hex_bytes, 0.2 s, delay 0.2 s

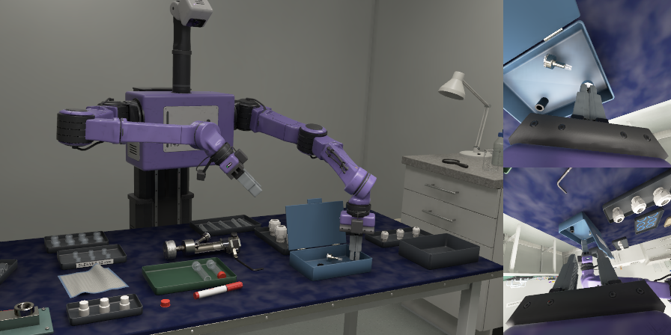R 23 356 1477, 71 71 4, -5 0 100, 37. L 313 536 1459, 0 100 0, 98 0 -21, 4. Base. Camera 581, 1 20 98, 100 -4 0

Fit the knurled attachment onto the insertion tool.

7F080181B8008008009BD7E161A6FF9977BC77CFEC800800800
